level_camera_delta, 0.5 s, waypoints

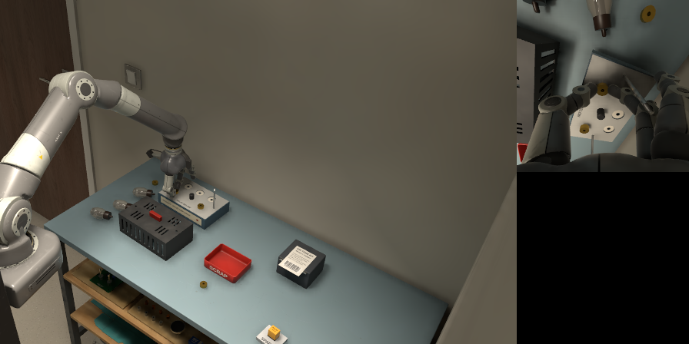R -197 1195 1528, 2 100 6, 31 -7 95, 17, tips 0 -22 175, 30 96 176, 0 19 177, -30 96 176. Base. Camera 1272, 5 58 81, 100 -9 0

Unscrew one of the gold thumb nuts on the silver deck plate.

R501500501500495500485t500508497i500500500m500492498r500499501 B500500500
